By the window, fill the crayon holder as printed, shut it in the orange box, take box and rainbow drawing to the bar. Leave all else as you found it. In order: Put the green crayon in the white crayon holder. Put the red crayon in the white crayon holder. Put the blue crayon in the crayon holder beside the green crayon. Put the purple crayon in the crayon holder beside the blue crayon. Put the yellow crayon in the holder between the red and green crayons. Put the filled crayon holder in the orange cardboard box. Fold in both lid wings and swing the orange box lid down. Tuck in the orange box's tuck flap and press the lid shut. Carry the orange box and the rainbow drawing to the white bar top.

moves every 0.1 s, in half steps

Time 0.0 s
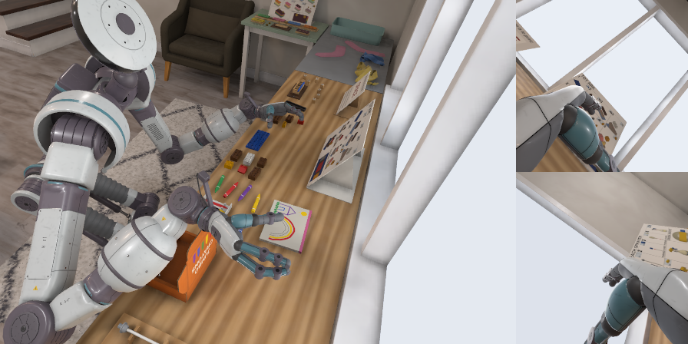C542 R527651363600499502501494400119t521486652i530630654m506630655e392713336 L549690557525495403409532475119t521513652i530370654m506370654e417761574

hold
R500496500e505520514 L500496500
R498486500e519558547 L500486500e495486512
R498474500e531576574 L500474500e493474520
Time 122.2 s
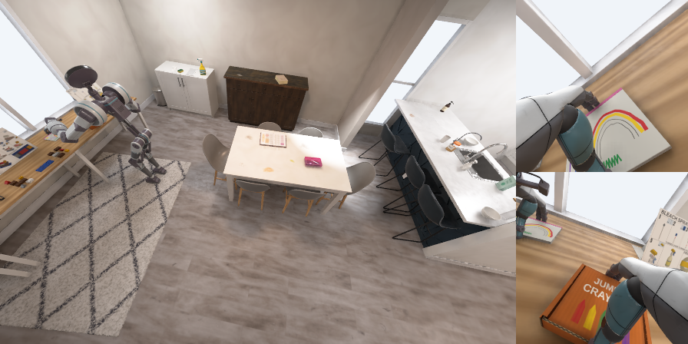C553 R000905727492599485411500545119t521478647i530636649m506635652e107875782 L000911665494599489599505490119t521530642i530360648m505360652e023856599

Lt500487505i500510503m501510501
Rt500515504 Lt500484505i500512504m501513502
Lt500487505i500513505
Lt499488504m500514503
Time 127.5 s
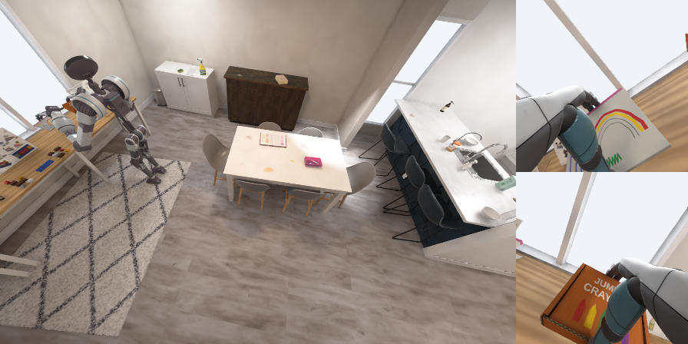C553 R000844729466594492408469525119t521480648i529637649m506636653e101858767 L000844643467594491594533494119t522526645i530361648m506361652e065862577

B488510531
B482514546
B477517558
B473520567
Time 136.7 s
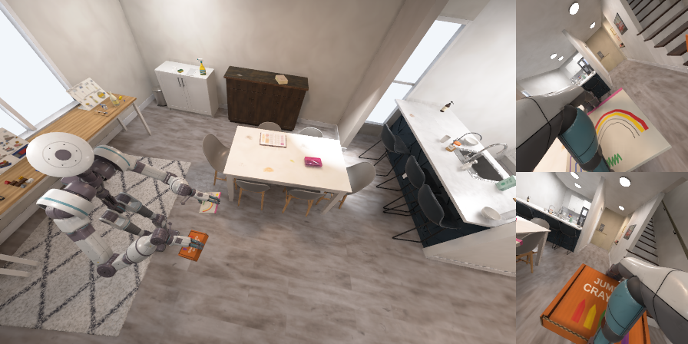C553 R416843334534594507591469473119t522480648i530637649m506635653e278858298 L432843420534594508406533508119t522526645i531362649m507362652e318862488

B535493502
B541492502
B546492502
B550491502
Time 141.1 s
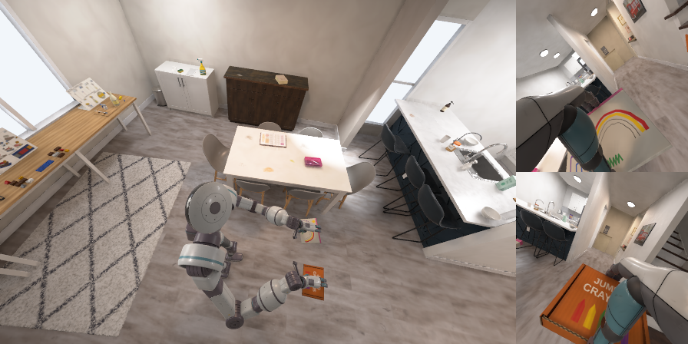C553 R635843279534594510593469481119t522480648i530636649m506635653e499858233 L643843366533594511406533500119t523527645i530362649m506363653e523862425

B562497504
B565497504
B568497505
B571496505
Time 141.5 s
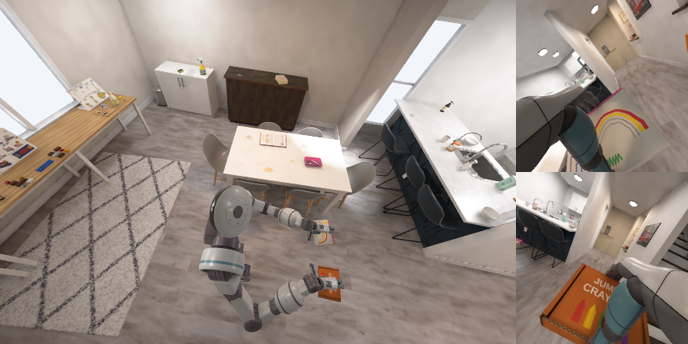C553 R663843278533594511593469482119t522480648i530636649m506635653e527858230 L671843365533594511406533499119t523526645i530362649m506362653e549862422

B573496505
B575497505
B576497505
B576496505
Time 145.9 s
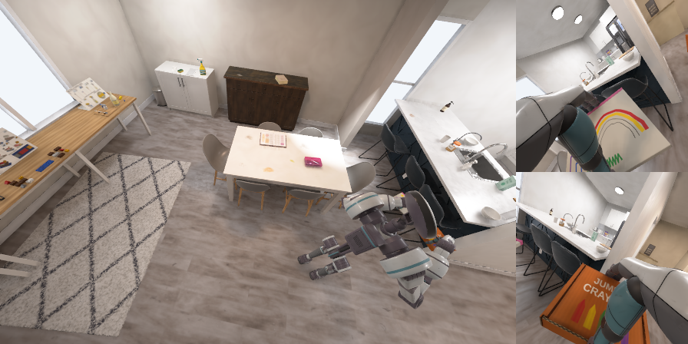C553 R918844359526594523593469521119t522479648i530636649m506635653e812858259 L889844442525594523414533461119t522526645i531362649m507362653e755862444

B566502529
B562502527
B557501525
B552501523
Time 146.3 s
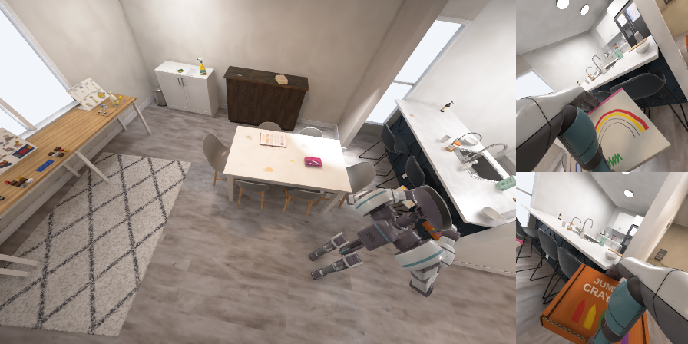C553 R937844380524594525591469528119t522479648i530636649m506635653e842858276 L903844461523594525417533455119t522526645i531362649m507362653e772862456

B547501521
B541501518
B535500515
B528500512
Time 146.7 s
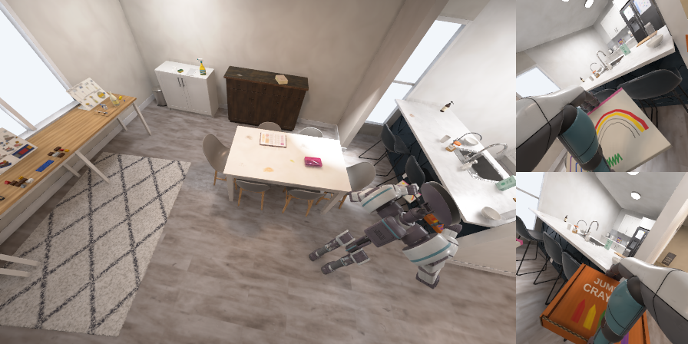C553 R953844399523594526589469533119t522479648i530636649m506635653e863858288 L914844478522594526420533450119t522526645i531362649m507362653e782862464

B521500510
B513500506
B506500503
hold
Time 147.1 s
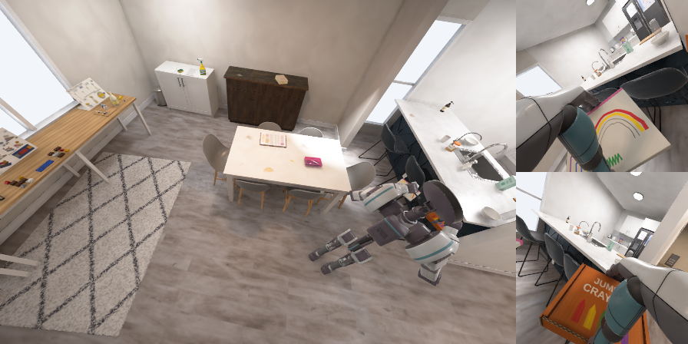C553 R956844404522594526589469534119t522479648i530636649m506635653e870858293 L916844482521594527420533449119t522526645i531362649m507362653e785862467

hold
hold
hold
Rt496511502i501487504
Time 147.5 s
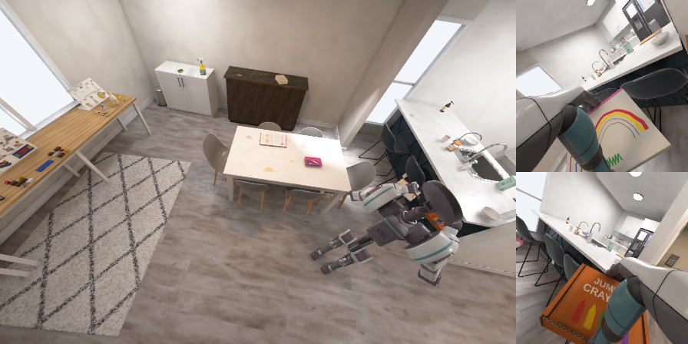C553 R956844404523594527589469534119t522479648i530636649m506635653e869858293 L916843482522594527421533449119t522526645i531362649m507362653e785862467

hold
hold
hold
hold
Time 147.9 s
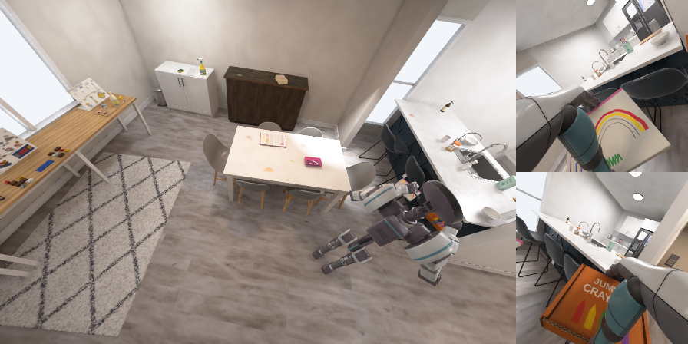C553 R956843404523594527589469534119t520480648i531636649m506635653e869858293 L916843482522594527421533449119t522526645i531362649m507362653e785862467

B504501499
Rt499511502i500487504 B510502499
B517503498
B523503497
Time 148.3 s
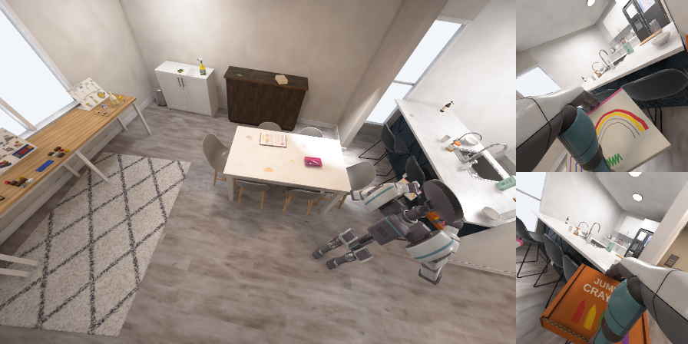C553 R958843405523594527589469534119t521480648i531636649m506635653e872858295 L919843484522594527420533449119t522526645i531362649m507362653e788862469

B529504496
B534505495
B539507494
B544508494
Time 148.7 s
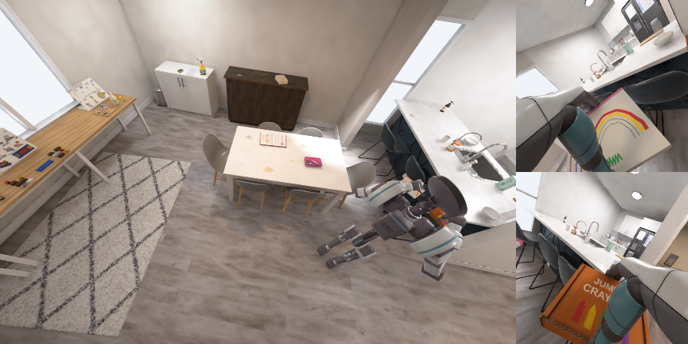C553 R972843412523594526589469532119t521480648i531636649m506635653e882858302 L934843491522594527420533451119t522526645i531362649m507362653e801862477

B550508494
B554508493
B558509492
B562510491
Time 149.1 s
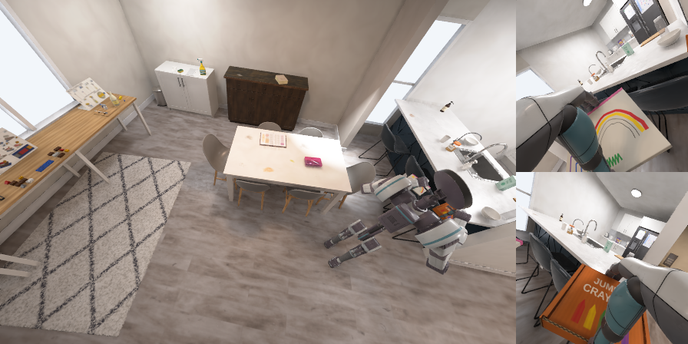C553 R993844421524594526590469531119t521480648i531636649m506635653e899858312 L956843501523594526419533452119t522526645i531362649m507362653e822862490

B566510491
B568511490
Rt499510502i499487504 B570511490
B573511490
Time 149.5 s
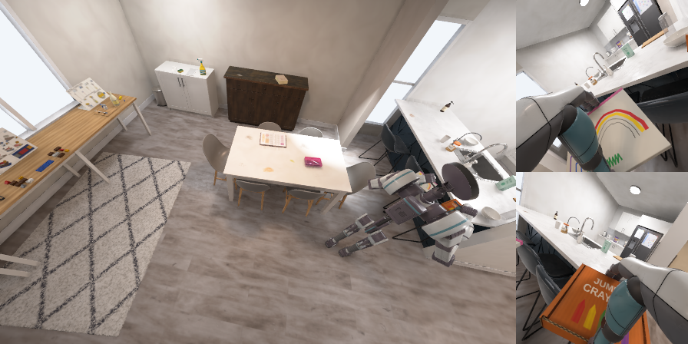C553 R999843431524594525591469528119t521480648i530636649m506635653e921858326 L980843511523594525417533454119t522526645i531362649m507362653e849862505

B575511490
B575512490
B575512489
B576512489
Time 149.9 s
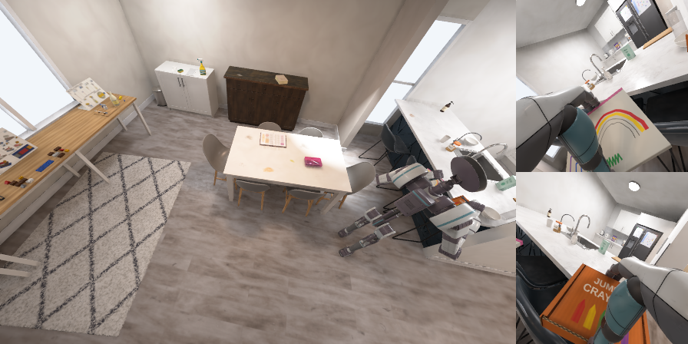C553 R999844443525594524592469525119t522479648i530636649m506635653e946858340 L999844525524594525416533457119t522526645i531362649m507362653e879862521

B576512490
B575512490
B573511490
B571511490
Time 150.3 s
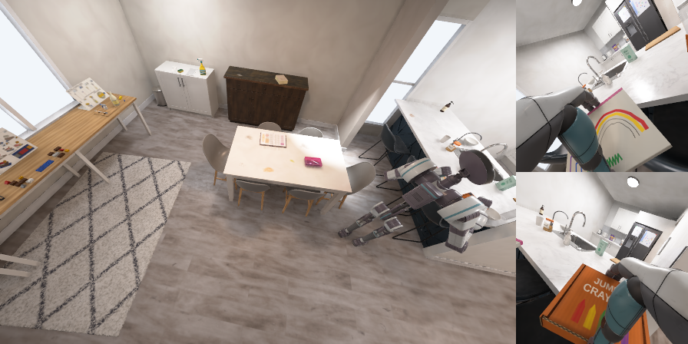C553 R999844454526594523592469522119t522479648i530636649m506635653e971858353 L999844536525594524415533460119t522526645i531362649m507362653e910862536

B568511491
B565510491
B562510491
B558509492
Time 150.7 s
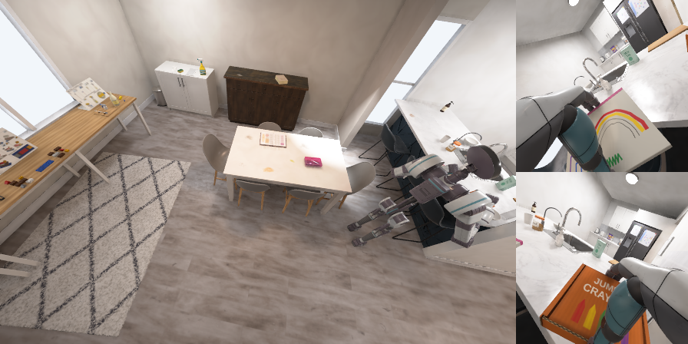C553 R999844462526594523593469520119t522479648i530636649m506635653e994858364 L999844545525594523414533462119t522526645i531362649m507362653e937862549

B554509492
B550508493
B545507494
B540506495
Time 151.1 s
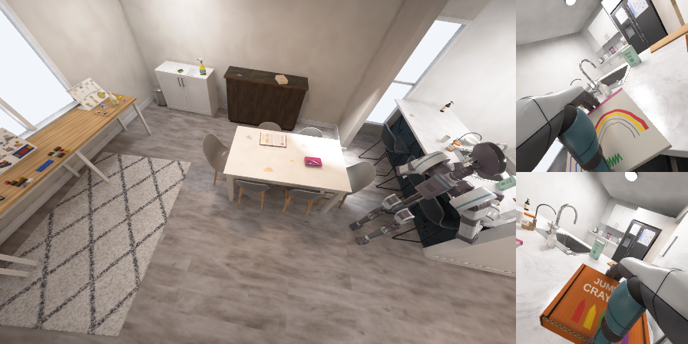C553 R999844468527594522593469518119t522479648i530636649m506635653e999858372 L999844551526594523413533463119t522526645i531362649m507362653e958862558

B534505495
B529505496
B523504497
B517503498
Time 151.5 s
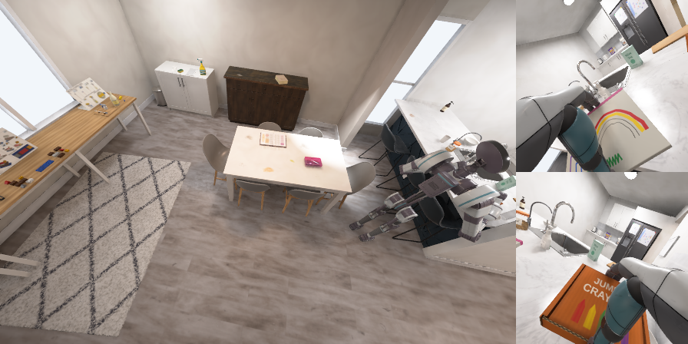C553 R999844470527594522594469517119t522479648i530636649m506635653e999858377 L999844554526594522412533464119t522526645i531362649m507362653e971862563

B511502498
hold
hold
hold
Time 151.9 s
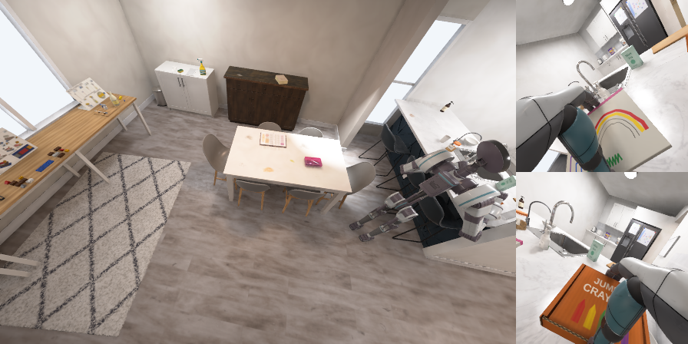C553 R999844471527594522594469517119t522479648i530636649m506635653e999858378 L999844555526594522412533465119t522526645i531362649m507362653e974862565

hold
hold
hold
R503506511501508504500 L522506502499514504500
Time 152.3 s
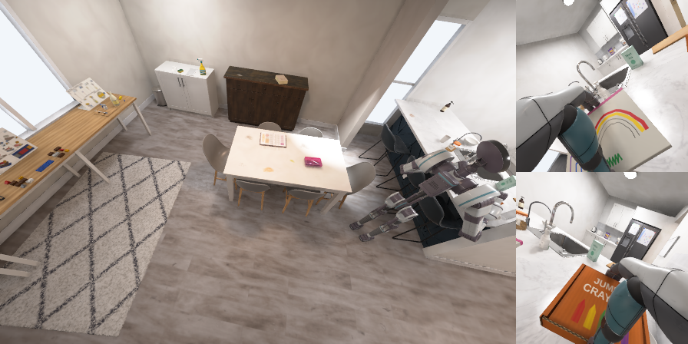C553 R999844471527594522594469516119t522479648i530636649m506635653e999858378 L999844555526594522412533465119t522526645i531362649m507362653e974862565

R505512520499516510500 L542512505499526510500
R507516529499520512500 L556518509499532512500
R508518531499522512500 L561520510497534512500
R508522531501522513500 L564524509497536512500
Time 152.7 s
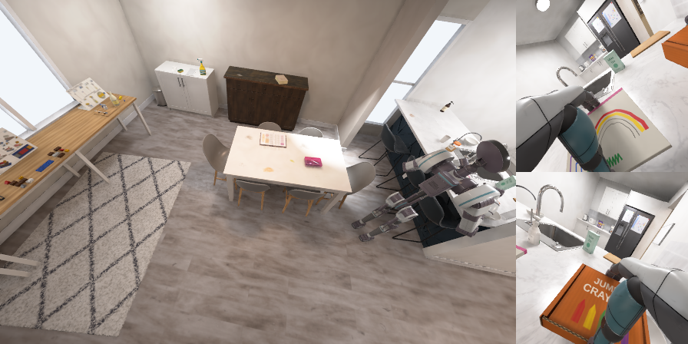C553 R999848476521596518598478502119t522479648i530636649m506635653e999859388 L999848556522596516404524487119t522526645i531362649m507362653e980856570

R510520534501520511500 L568526508497536512500
R511524538499518510500 L575534507497532512500
R511530544499516510500 L580544509495528509500
R511530544500514508500 L580552509496524507500
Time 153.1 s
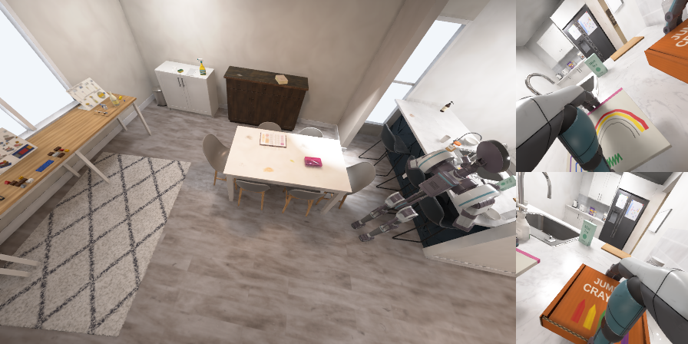C553 R999854485516597517598486490119t522479648i530636649m506635653e999860402 L999856557516598510402515508119t522526645i531362649m507362653e991847572

R510526540498510506500 L576552510497516503500
R508522531499506502500 L561544506500508500500
R505516526 L543534501
R500510515 L523516500
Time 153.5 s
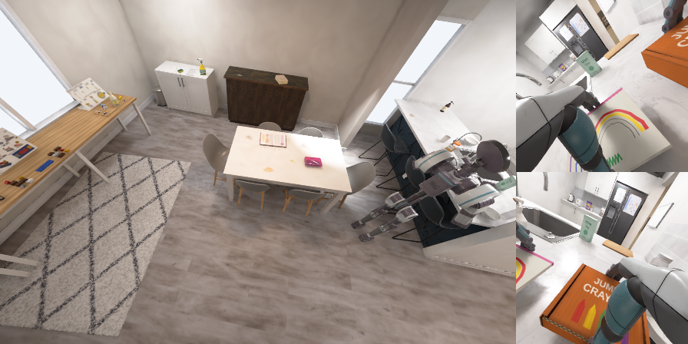C553 R999858491514598515598488486119t522479648i530636649m506635653e999860409 L999865558515599509402514514119t522526645i531362649m507362653e999843569

R498500506500500500500 L508504500
hold
hold
hold
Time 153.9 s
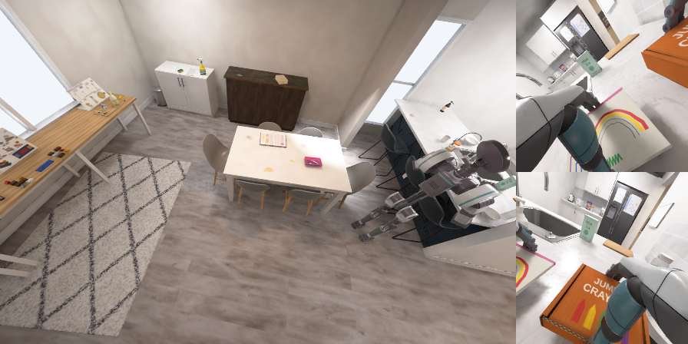C553 R999859492514598515598488486119t522479648i530636649m506635653e999860410 L999866558516598509402514514119t522526645i531362649m507362653e999842568

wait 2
R499498498 L499496498
hold
R498498499
hold
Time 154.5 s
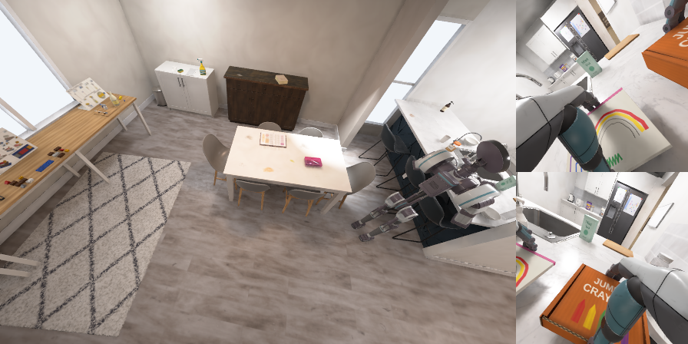C553 R999858491514598515598488486119t522479648i530636649m506635653e999860410 L999865558516598509402514514119t522526645i531362649m507362653e999843568

hold
R502516499500500506500e502498499 L504516501500500506500
R506534500503500513500e504498501 L506532500501500513500
R509544498502500515500 L509540498502500515500
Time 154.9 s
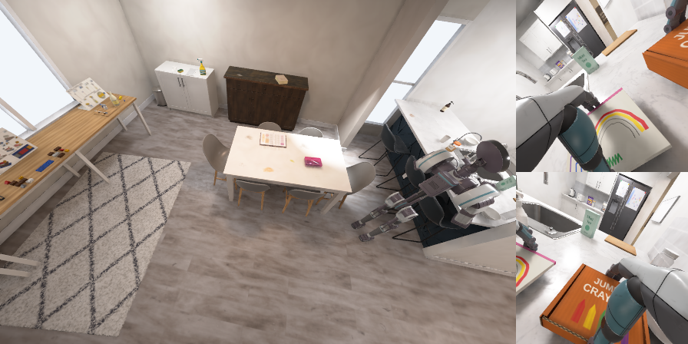C553 R999862491510598516599492486119t522479648i530636649m506635653e999860410 L999869558511599509401510514119t522526645i531362649m507362653e999841567

R509542498503500513500 L509536498503500513500
R504532499502500509500e503496497 L504528499502500509500
R500526500500500506500e506494487 L500522500500500506500
R499516498e506496487 L500516500
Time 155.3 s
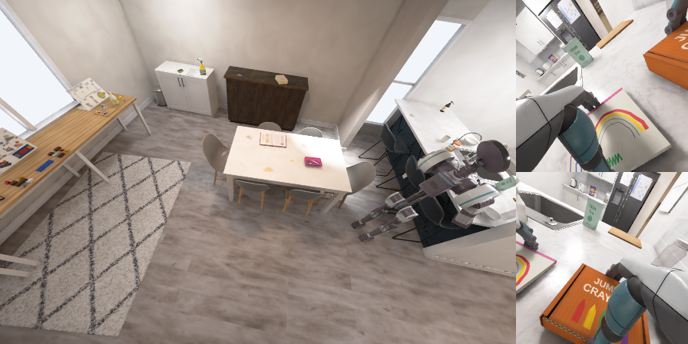C553 R999870491502599517599500486119t522479648i530636649m506635653e999859410 L999876558504599510401502514119t522526645i531362649m507362653e999840565

R498512499 L500512500
R500510500 L500512500
R500508500 L499506502
R500506500t497511502i500486504
